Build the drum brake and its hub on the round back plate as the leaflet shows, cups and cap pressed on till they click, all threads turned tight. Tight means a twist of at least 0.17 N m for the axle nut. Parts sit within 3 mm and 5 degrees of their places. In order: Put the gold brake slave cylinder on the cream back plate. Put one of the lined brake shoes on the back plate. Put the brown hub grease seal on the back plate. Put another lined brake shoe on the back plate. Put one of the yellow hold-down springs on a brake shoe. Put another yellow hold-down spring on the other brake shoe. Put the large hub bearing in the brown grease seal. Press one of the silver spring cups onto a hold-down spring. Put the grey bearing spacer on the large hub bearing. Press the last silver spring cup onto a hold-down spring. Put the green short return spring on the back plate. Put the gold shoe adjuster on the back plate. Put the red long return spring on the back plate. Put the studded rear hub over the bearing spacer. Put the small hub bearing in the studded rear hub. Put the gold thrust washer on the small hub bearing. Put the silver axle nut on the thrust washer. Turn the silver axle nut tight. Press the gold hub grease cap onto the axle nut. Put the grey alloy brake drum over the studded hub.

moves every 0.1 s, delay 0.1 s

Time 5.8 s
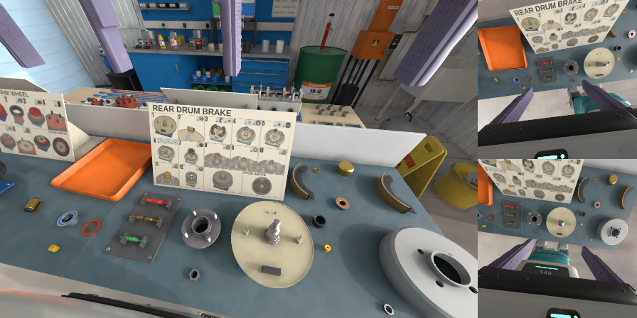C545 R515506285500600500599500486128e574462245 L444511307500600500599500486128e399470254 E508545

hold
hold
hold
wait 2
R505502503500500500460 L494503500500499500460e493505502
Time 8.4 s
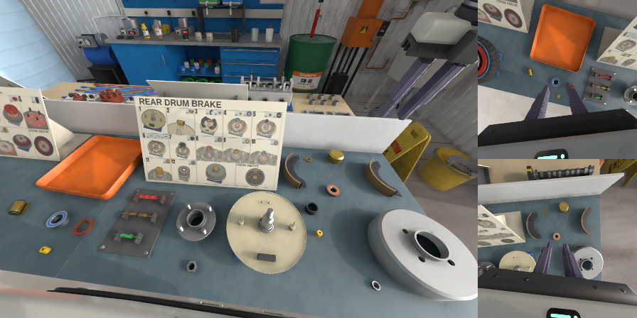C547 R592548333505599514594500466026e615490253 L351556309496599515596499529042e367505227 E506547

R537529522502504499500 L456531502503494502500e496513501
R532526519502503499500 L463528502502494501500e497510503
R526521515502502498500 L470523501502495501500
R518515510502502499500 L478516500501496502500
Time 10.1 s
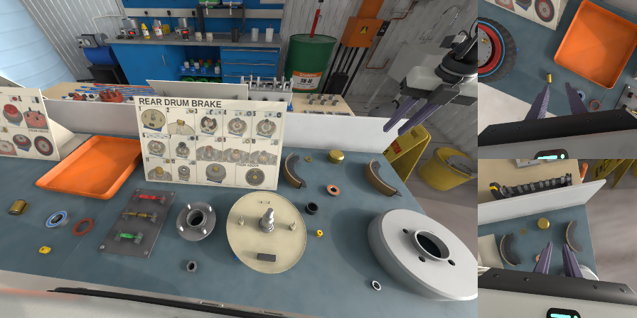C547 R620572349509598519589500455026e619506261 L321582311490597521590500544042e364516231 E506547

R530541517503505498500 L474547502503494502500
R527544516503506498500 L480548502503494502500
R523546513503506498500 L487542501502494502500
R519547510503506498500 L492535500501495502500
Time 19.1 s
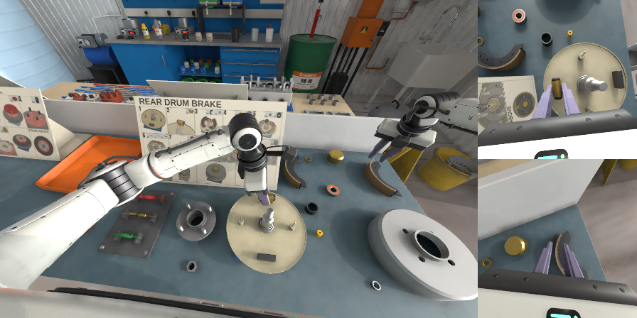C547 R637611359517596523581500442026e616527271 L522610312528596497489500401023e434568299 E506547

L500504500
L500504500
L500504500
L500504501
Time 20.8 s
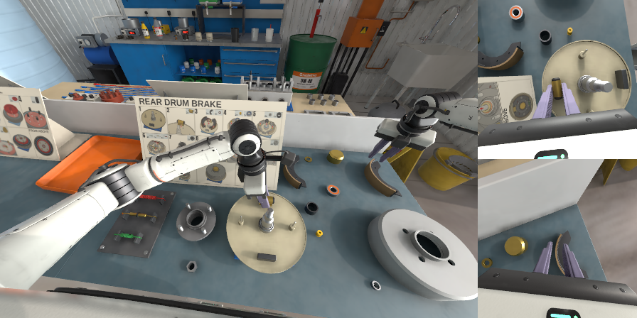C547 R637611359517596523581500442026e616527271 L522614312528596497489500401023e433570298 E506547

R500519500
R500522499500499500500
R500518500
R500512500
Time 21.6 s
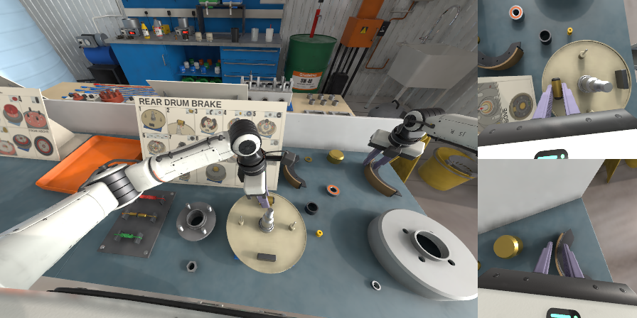C547 R637622359515596523582500443026e614533273 L522614312528596497489500401023e433570298 E506547

R500500500500500500474 L500500500500500500511
hold
hold
hold
hold
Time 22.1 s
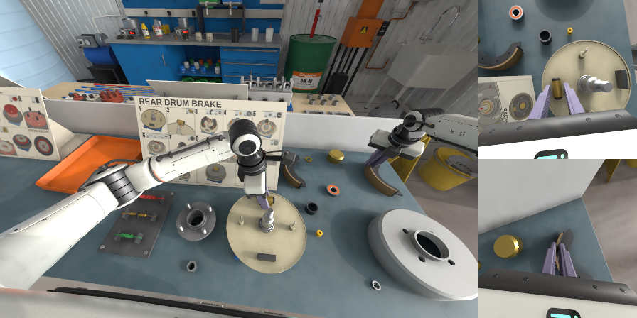C547 R637622358515596523582500443009e614533273 L522614312528596497489500401034e433570298 E506547

hold
R500499500 L500499500
R500494500 L500494500
R499486500 L499486500
R497473499 L493477501500497501500
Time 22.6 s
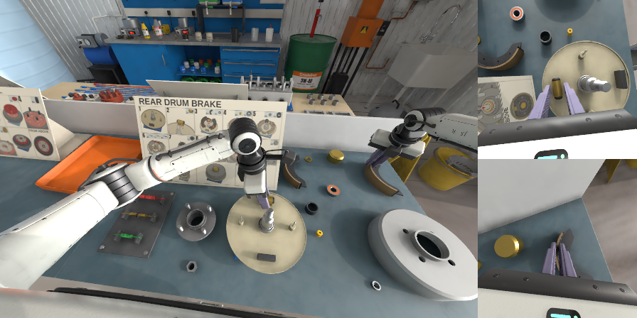C547 R637621358515596523582501443009e615533272 L522612312528596497489500401034e433569298 E506547

R491463496 L484472503500493502538
R481457493 L468476506500490502500
R472457489 L454482509500488502500
R464461486e506472487 L447489510500487503500e455484496
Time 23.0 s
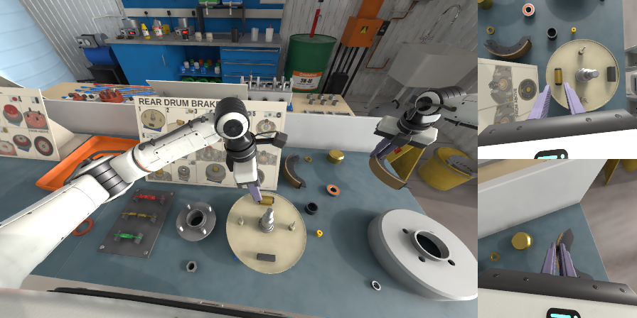C547 R631605356516596523582501443009e618524268 L512601314526597500501500400046e429565299 E506547

R459466484 L445494509499486503500e453482493
R456471483 L445496507499486503500
R454474483 L445498505499486503500
R453477483499500500500 L444500504499487504500
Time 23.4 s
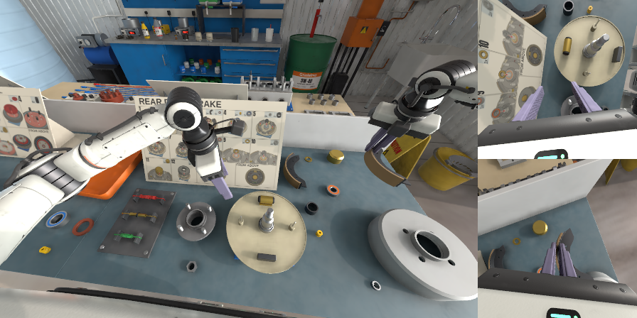C547 R614591350516596524582501443009e621514262 L488598317522598505522500402072e409560295 E506547

R451479482 L443501503499487504500
R450482482e491483503 L444501500498486503500
R450483482e489484506 L444500499498486503500
R450485481e487484508 L444500498498487503500
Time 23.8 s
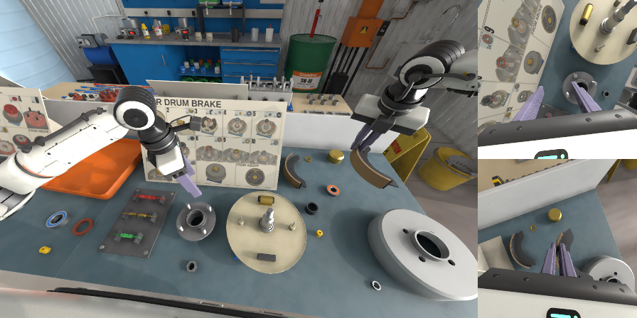C547 R593583342516596524582500442009e619507261 L463599318516598507542500409072e391557285 E506547

R449486481e485484509 L445500496499487503500
R449487481499500500500e482485511 L445500494499486503500
R450488481e480486512 L444501493498486503500
R450489481e477485513 L445501491498486502500
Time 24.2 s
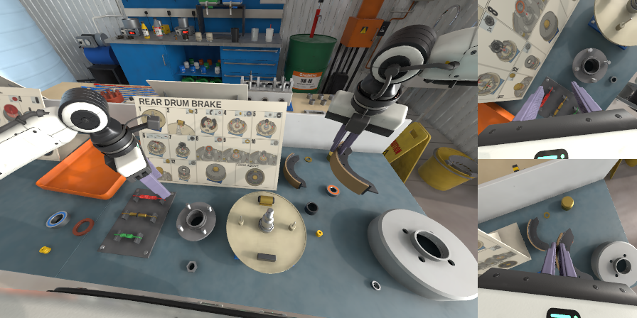C547 R570577334516596523582500442009e613500265 L439599316511599508560500420072e375550269 E506547

R450490481e474485514 L445501490498486502500
R449492481e472487515 L445502488498487502500
R449494481e469488515 L446504487498487502500
R449495481e466488515 L447505486497486503500
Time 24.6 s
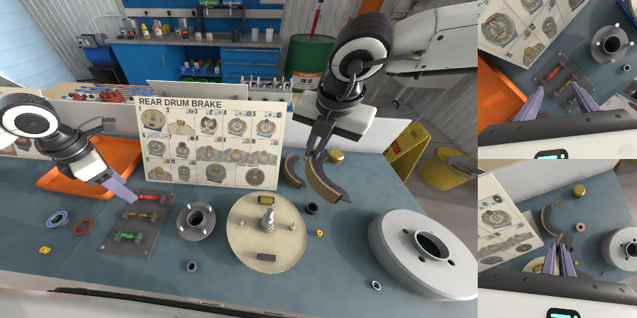C547 R548574326516596523582500442009e602494271 L415599312506600507575500434072e365537250 E506547

R449498481499501501500e463490515 L447507484497486502500
R449502481e461493514 L448510482498487502500
R450505481e459496514 L449513482498487502500
R451511481e458500514 L452518481497486502500
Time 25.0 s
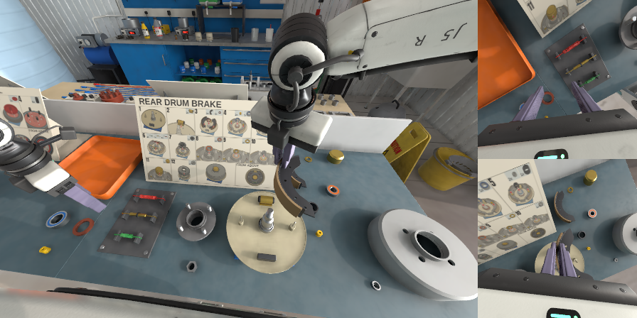C547 R526574317516596523581500441009e585489277 L392603304502600504587500451072e363522235 E506547

R453519483e457505514 L457523482498486501500
R460529485e459511514 L468528486498489501500
R468536488e464516513 L480528491498491501500
R479537492e474517511 L491523495499494501500
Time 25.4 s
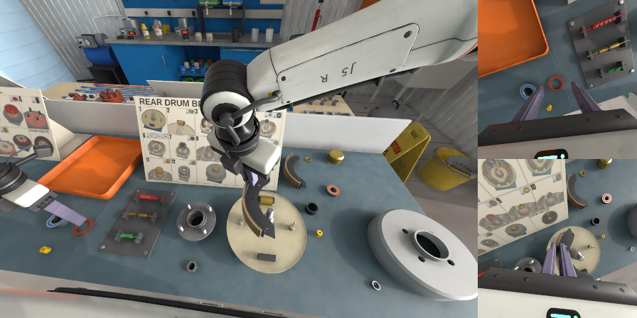C547 R507585310516596523581500441009e567491284 L375614298501600500595499468072e364516229 E506547

R490533495 L497515498500497501500
R497524498 L500508499
R499515499
R500507500
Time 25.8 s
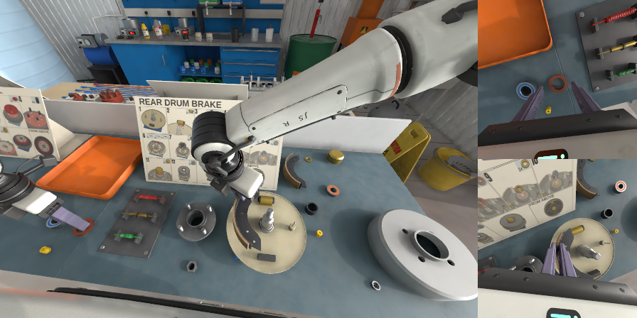C547 R502598309516596523581501441009e558498287 L374620297500600500596500473072e364518231 E506547

L500500500
hold
R500499499
R500499499499500499500
hold
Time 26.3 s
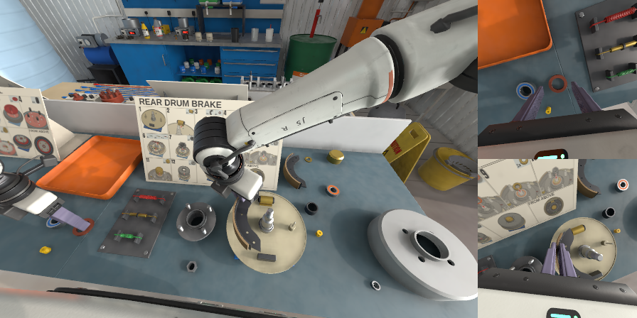C547 R502599309516596523581501441009e558499288 L374620297500600500596500473072e364518231 E506547

hold
hold
R499500499
R498501499499501500500
R498502499
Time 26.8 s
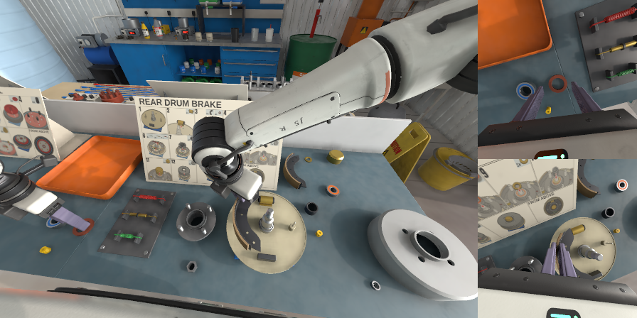C547 R502600308516596522581500441009e557500288 L374620297500600500596500473072e364518231 E506547

R499503499
R500504499500500500500
R500505499
R500505499
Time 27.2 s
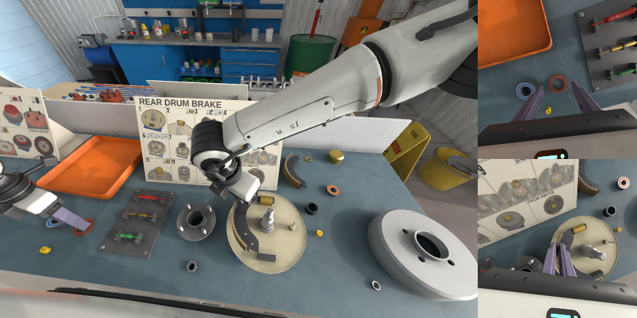C547 R502601308516596522580500441009e556501289 L374620297500600500596500473072e364518231 E506547

R500504500
R500504500
R500504500
R500504499
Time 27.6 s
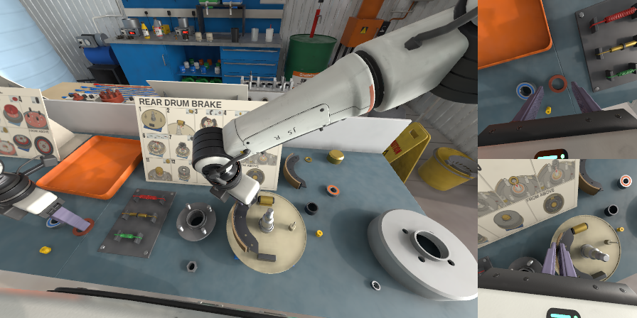C547 R502604308517596522580500441009e556502289 L374620297500600500596500473072e364518231 E506547

R500504499
R500503499499501500500
R501502500499503500500
R501503500
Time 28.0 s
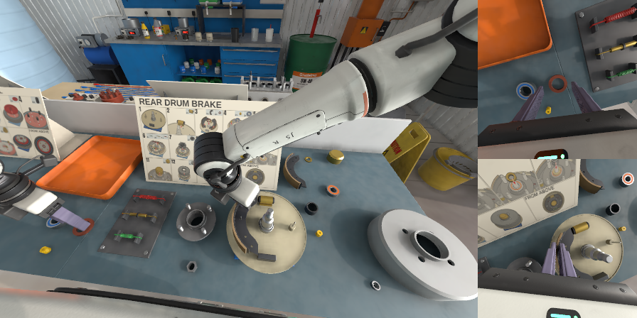C547 R502606308517596522580500440009e555503290 L374620297500600500596500473072e364518231 E506547

R501503500
R500502500
R500502499500499500500
R500503499
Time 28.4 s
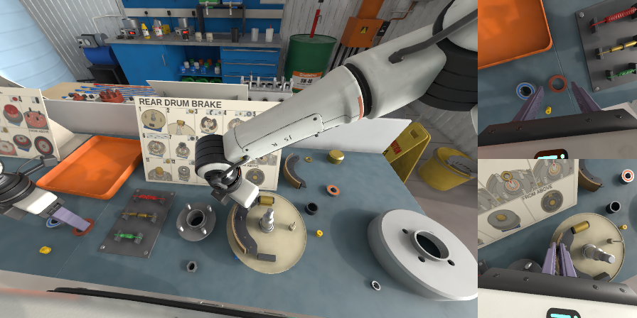C547 R502608308517596521579500438009e555504290 L374620297500600500596500473072e364518231 E506547

R500503499
hold
hold
R500499500
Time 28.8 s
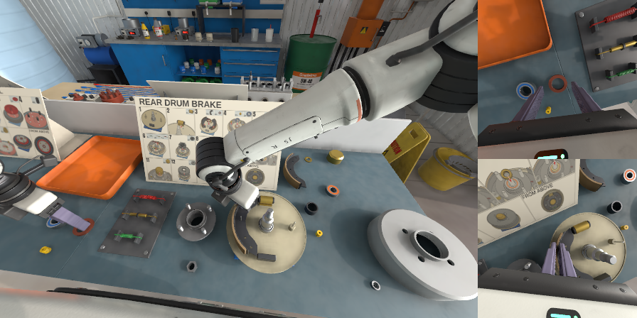C547 R502609308517596522579500439009e555505290 L374620297500600500596500473072e364518231 E506547

hold
hold
hold
R500500500500500500510
R500500500500500500506
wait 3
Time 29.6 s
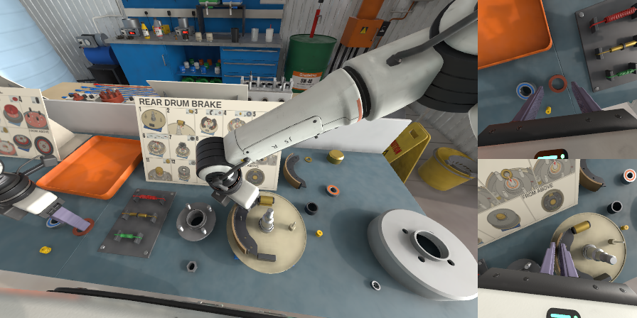C547 R502609308517596522579500439015e555505290 L374620297500600500596500473072e364518231 E506547

hold
R500498500 L500500500500499500500
R500494500 L500499500500497500500
R502486499 L500497500500495500500
R505475498499499500500 L500496501500492500500
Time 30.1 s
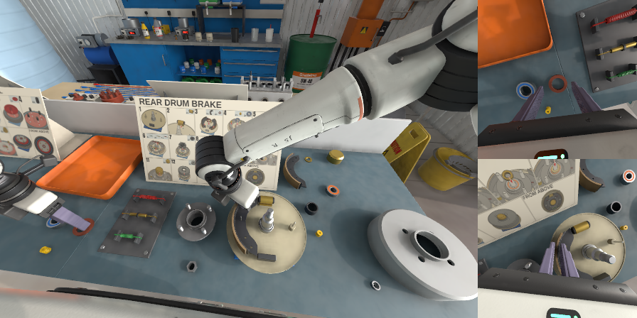C547 R502607308517596522579500439015e555504290 L374620297500600500597500475072e364518231 E506547

R513467497498497501540 L500495501500488500500
R528466495498496502540 L500493501500485500500
R540470492497495502540 L500494500500485500500
R547476491497495502540 L500499500500487500500
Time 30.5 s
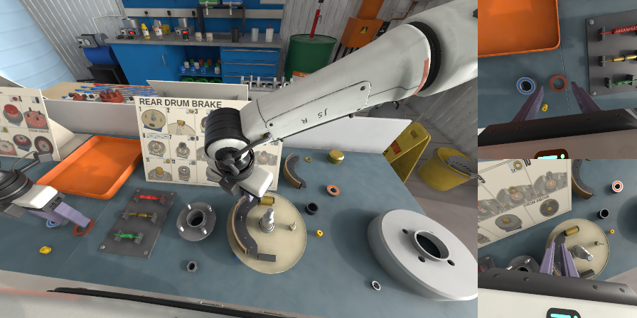C547 R509595307514597521582500442015e567497286 L374618297500600500600500492072e364517230 E506547

R549481491497495501540e556490477 L500504500500490500500
R551485490496495501524e555495473 L500507500500495500500
R552487490496495501500 L500507500500498500500
R553489490496495501500 L500505500
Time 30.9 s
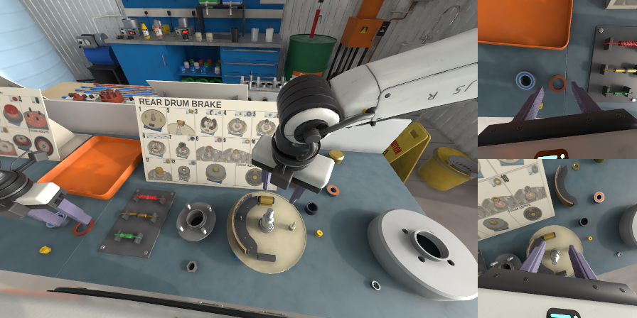C547 R530585303509598518586501449060e592493276 L374619297500600500600500506072e364518231 E506547

R553491490496496500500
R554492490496496500500e547513459
R554492490497495501500e542517455
R554493490497495501500e537521454 L501500500
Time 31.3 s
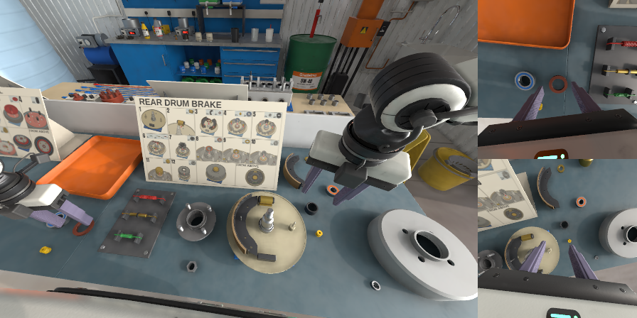C547 R553581299506599513589501455060e616498260 L373620297500600500600500507072e364518231 E506547

R554494490496495500500
R554494490496495500500
R554495490496495500500
R555498490496496500500
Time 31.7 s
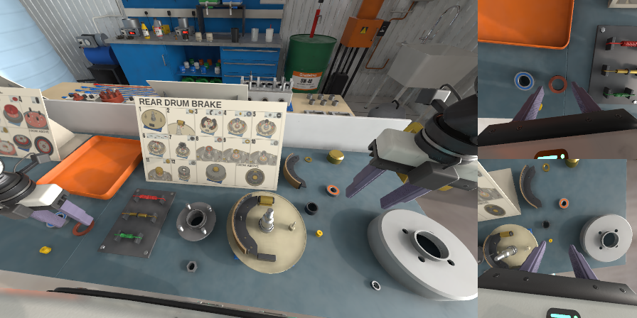C547 R576578294502600509593501463060e631509239 L374620297500600500600500507072e364518231 E506547

R555500490496496499500
R555504490496495499500
R551509491496495500500
R542515493497496500500
